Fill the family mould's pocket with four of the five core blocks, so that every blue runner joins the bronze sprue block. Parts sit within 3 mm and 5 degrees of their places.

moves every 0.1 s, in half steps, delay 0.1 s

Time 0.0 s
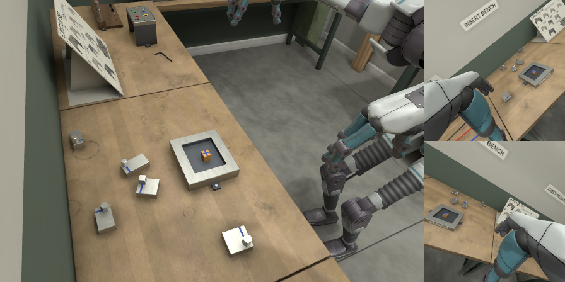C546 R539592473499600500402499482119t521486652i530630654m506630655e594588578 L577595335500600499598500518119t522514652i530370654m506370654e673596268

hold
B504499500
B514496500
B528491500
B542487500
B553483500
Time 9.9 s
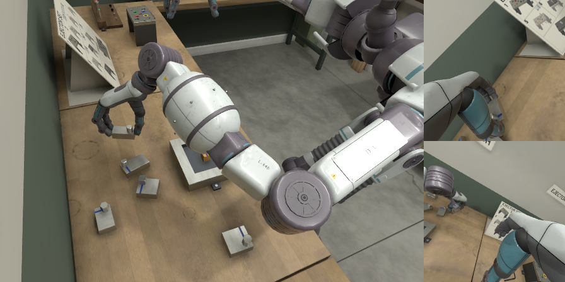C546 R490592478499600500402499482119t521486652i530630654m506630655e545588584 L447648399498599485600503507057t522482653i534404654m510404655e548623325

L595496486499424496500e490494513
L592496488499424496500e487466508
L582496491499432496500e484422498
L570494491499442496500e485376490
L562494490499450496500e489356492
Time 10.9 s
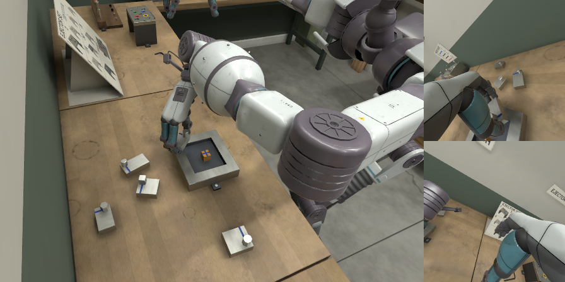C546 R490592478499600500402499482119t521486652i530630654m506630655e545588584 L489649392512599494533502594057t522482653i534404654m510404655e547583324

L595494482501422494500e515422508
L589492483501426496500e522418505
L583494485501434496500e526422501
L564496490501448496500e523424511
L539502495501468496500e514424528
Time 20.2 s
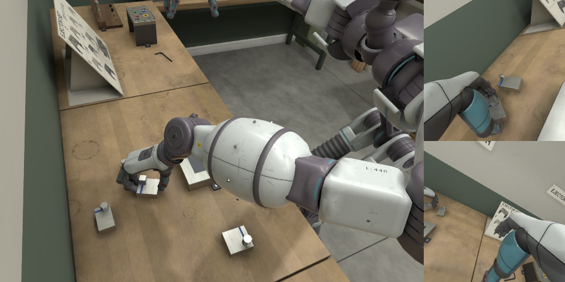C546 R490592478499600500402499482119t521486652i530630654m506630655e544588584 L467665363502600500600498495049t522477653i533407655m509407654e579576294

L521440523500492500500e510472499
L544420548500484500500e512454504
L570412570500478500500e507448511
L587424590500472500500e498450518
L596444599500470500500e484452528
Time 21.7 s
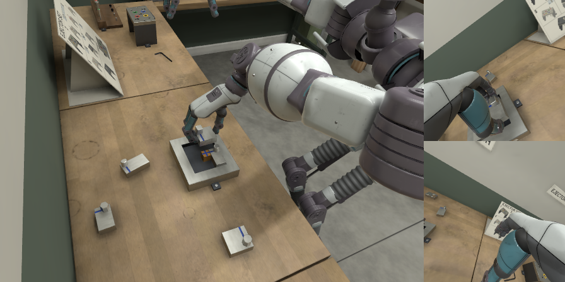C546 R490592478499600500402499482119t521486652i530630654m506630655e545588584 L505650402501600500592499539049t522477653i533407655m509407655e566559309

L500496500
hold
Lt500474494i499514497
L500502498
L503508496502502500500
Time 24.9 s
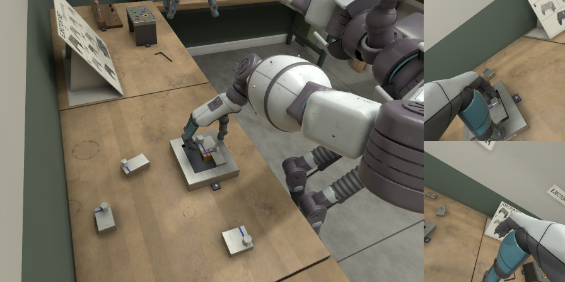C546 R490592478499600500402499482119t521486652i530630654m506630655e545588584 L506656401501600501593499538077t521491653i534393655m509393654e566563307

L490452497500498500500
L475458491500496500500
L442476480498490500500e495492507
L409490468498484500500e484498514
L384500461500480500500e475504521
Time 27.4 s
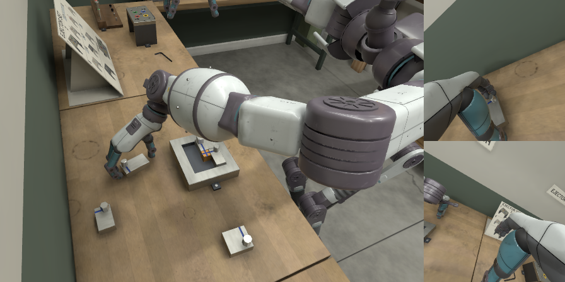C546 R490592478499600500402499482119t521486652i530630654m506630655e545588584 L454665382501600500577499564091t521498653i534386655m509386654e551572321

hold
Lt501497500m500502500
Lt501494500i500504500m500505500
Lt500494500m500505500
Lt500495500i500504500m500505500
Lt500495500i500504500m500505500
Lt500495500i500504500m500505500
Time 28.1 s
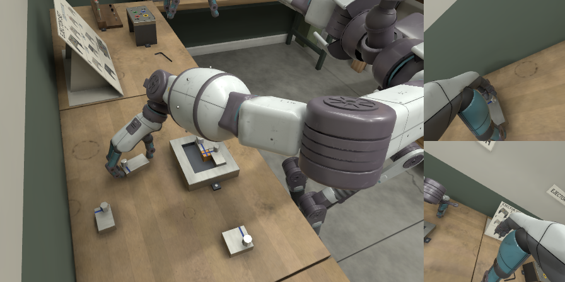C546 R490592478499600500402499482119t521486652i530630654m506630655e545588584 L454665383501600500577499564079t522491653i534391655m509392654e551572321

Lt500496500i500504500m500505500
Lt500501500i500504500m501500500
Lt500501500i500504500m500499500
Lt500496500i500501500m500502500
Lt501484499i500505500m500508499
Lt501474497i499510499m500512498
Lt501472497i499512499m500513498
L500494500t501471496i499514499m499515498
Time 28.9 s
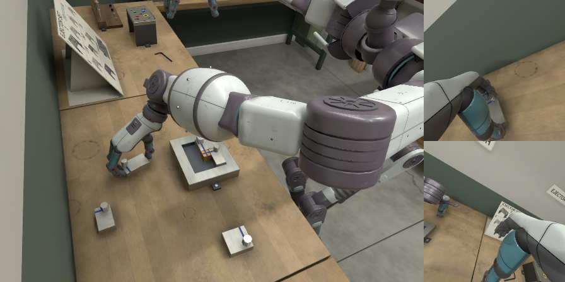C546 R490592478499600500402499482119t521486652i530630654m506630655e545588584 L454665383501600500577499564070t522486653i534396655m509396654e551572321

L502486500
L508464501500494500500e503476504
L518442504500484500500m500515497e505462509
L539434509500466500500e504456513
L559438514500448500500
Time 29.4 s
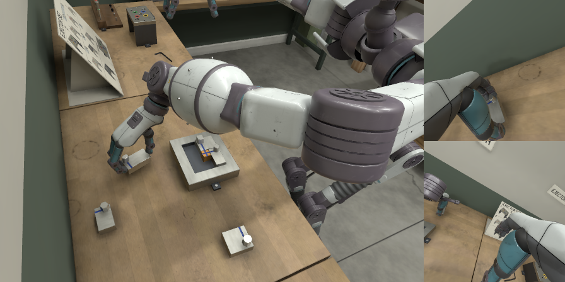C546 R490592478499600500402499482119t521486652i530630654m506630655e545588584 L456658383501600501572499569069t522486653i534396655m509396655e552569322

L572456518500436500500
L576476518500430498500e484484532
L580494519501426496500e479494534
L580496519498426498500e479496534
L582496519498426498500e485476538
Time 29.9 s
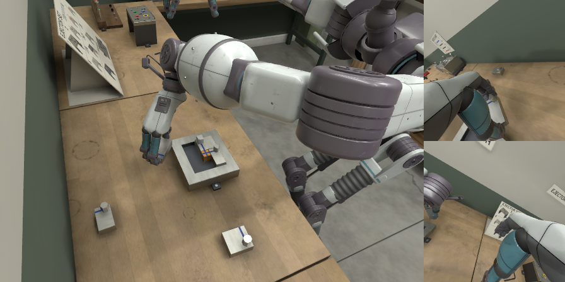C546 R490592478499600500402499482119t521486652i530630654m506630655e545588584 L475651387500600503522498598069t521486653i534396655m509396655e550563327

L582496519500428498500e490456543
L572492518500434498500e497450538
L561494514501444496500e497472526
L541496507501462496500e498486514
L522498503501480496500e499490510
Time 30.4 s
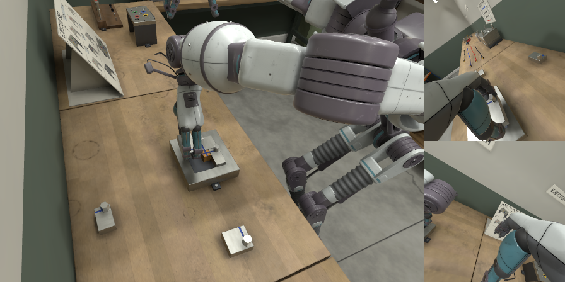C546 R490592479499600500402499482119t521486652i530630654m506630655e545588584 L492651392499600502467497594069t521486653i534396655m509396655e548556335

L508496501500492498500e501488508
hold
hold
hold
L500502500499498496500
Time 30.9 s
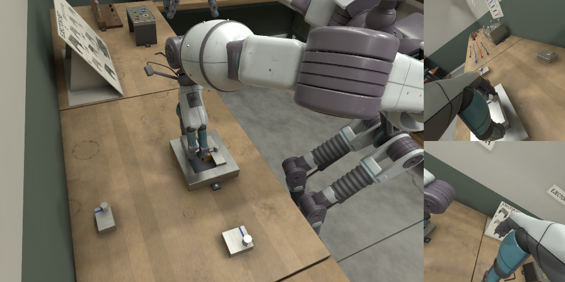C546 R490592478499600500402499482119t521486652i530630654m506630655e545588584 L494651392499600502461498592069t521486653i534396655m509396655e548554336

L502508498499498494500
L504510499t503471496
L506506501
L508504501
L508504501e499496504
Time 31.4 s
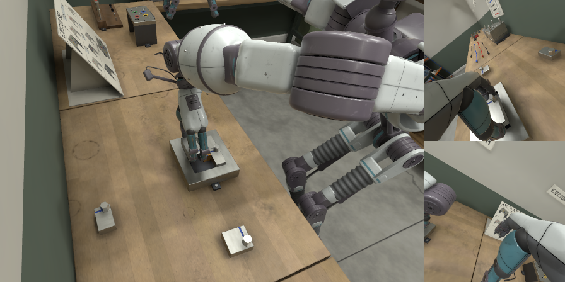C546 R490592478499600500402499482119t521486652i530630654m506630655e545588584 L495654392502600502461499592069t522486653i534396655m509396655e547556336

L504506501e499494506
L502508502e499492508
L497512506e494498511
L495514507e492502513
Le495502509
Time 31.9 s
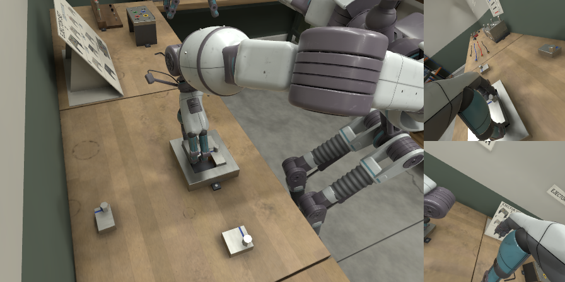C546 R490592478499600500402499482119t521486652i530630654m506630655e545588584 L495657392502600502461499592069t522486653i534396655m509396655e546555338

L498502502
hold
hold
L500498502t501486499i499507500m500508499
Lt501500500i500501500m500501500
L500496500t500501500i500499500m500499500
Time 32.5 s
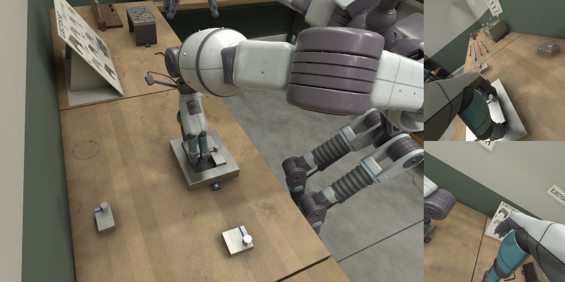C546 R490592478499600500402499482119t521486652i530630654m506630655e545588584 L495658393502600502461499592070t522486653i534396655m509395655e545556339

L500494500
Lt500501500i500499500
L500498502m500499500
Lt500505500i500495500m500495500
Lt500509500i500492500m500491500
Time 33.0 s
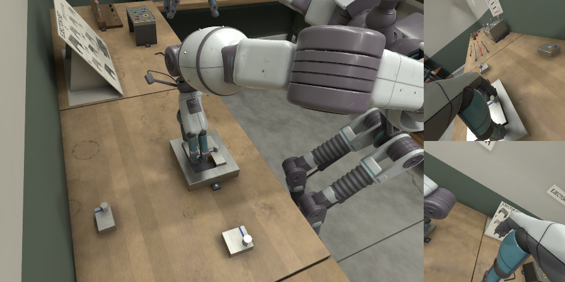C546 R490592478499600500402499482119t521486652i530630654m506630655e545588584 L495657393502600502461499592074t522488653i534394655m509393655e546555339

Lt500510500i500491500m500491500
Li500496500m500496500
L500498500t500497500i500502500m500503500
L500494500t500491500i500506500m500507500
L500486500t500489500i500509500m500510500
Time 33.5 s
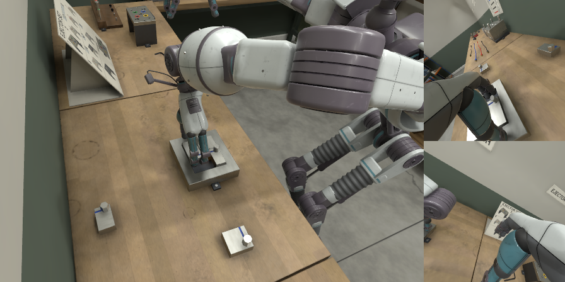C546 R490592478499600500402499482119t521486652i530630654m506630655e545588584 L495657393502600502461499592088t522496653i534387655m509387655e546555339

L500468498t500489500i500510500m500510500
L498454498t500490500i500511500m500511500
L491454491500504500500t500491500i500511500m500511500e514472498
L478464481498512498500t500491500i500511500m500511500
L451478457497528496500t500491500i500510500m500510500
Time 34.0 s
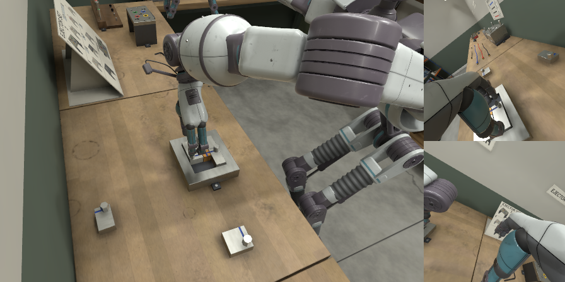C546 R490592478499600500402499482119t521486652i530630654m506630655e545588584 L494648391502600502462499593055t522479653i534404655m509404655e548551338

L426494436495540493500t500491500i500506500
L406506417491550493500t500498500i500506500m500506500e501508490
L397510408489556492500t500497500e501506492
L395512406489560494500t500498499i500503499m500502499e504508486
L395514408488560496500t500491498i499505499m500504498e504530468
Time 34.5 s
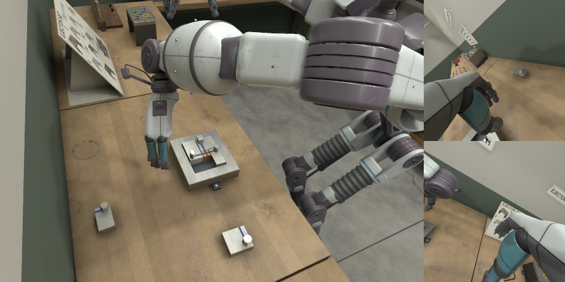C546 R490592478499600500402499482119t521486652i530630654m506630655e545588584 L473647373509599494501506600036t522471653i534414655m509415655e549551336

L395516408486560498500t499499500i500501500m499500500e505544458
L397518408486560500500t500498500i500501500m500501500e507560448
L408518415488554502500t500503501i500498501m500498501e510550453
L425514428490546503500i500499500
L450506453493530505500i500499500m500499500
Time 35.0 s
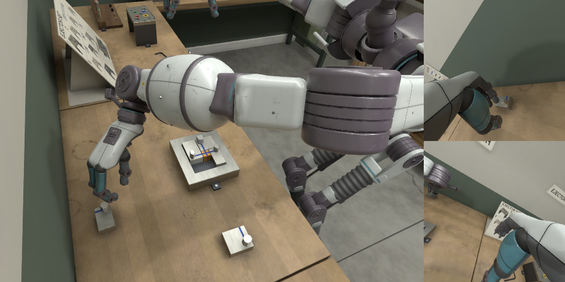C546 R490592478499600500402499482119t521486652i530630654m506630655e545588584 L448651350506598480548515586031t522468653i533416655m509416654e550562327

L475506477497516504500
L489502492499508504500
hold
hold
hold
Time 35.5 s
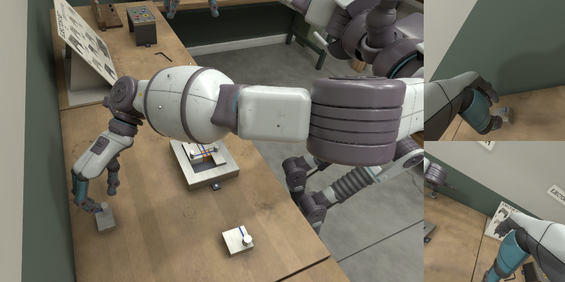C546 R490592478499600500402499482119t521486652i530630654m506630655e545588584 L443652345502597477558518580033t522469653i533416655m509415654e551564324

L500512502e497518496
L497524504e495538489
L498538502498500500500
L498538500
L500532502
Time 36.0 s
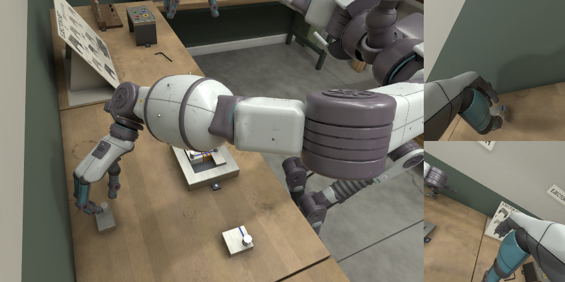C546 R490592478499600500402499482119t521486652i530630654m506630655e545588584 L442657345502597476558518580033t522469653i533416655m509415654e551570323

L500520502
L500510502
hold
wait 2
Lt500496500i500503500m500503500
Lt500494500i500505500m500505500
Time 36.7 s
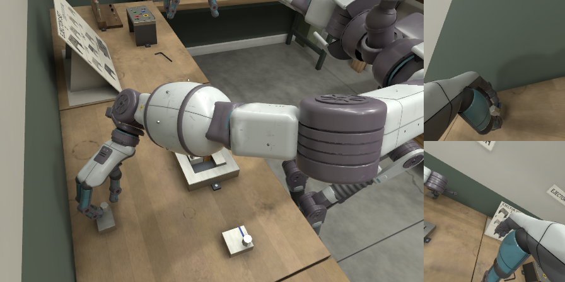C546 R490592478499600500402499482119t521486652i530630654m506630655e545588584 L442661345502597476558518580033t522469653i533416655m509415654e549572323

Li500505500
Lt500495500i500505500m500505500
Lt500496500i500505500m500505500
Lt500496500i500505500m500501500
Lt500496500i500505500m500499500
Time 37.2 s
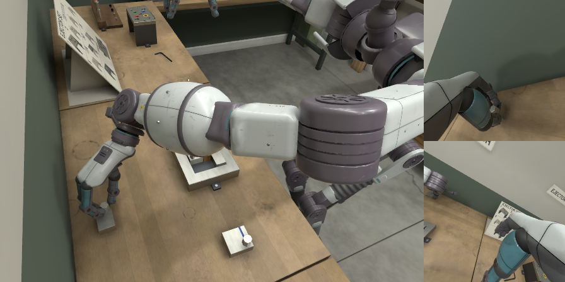C546 R490592478499600500402499482119t521486652i530630654m506630655e545588584 L442661345502597476558518580018t522461653i533423655m509422655e549572323

Lt499496500i500505500
Lt499496500i500504500
Lt500496499i500502499m500503499
Lt501490497i499505498m500507498
Lt502484494i498508497m499510497
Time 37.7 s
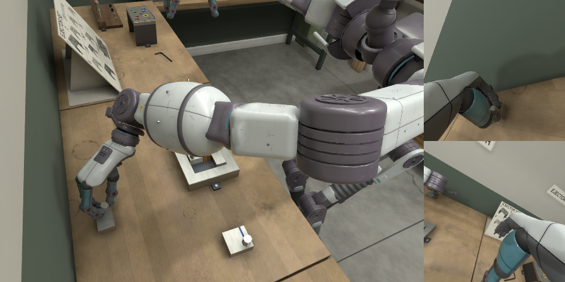C546 R490592478499600500402499482119t521486652i530630654m506630655e545588584 L442661345502597476558518580011t521456653i534429655m509421655e549572323

L500498498t502483494m499509496
L502492500t502483494i498509497m499510496
L508474503500504502500
L517450508500510502500t502481493i498510496m500510496e525464481
L538426517500524500500t502478492i498511496m500512495
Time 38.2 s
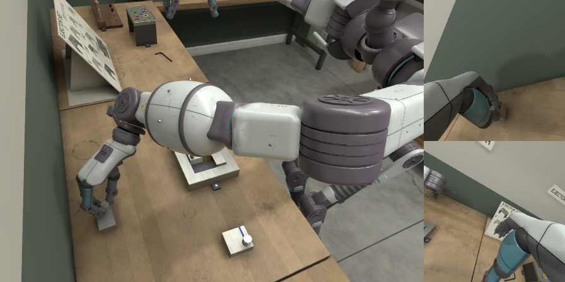C546 R490592478499600500402499482119t521486652i530630654m506630655e545588584 L443659346501597476559519578008t522455653i533430654m508423655e550572322

L567410531500542500500t502476490i498512495m500513494
L592418540500558500500t502476491e598446416
L605436546500568500500t502477491i498511496e608460411
L612462551500574498500e611502404
L612482551500574498500e612534402
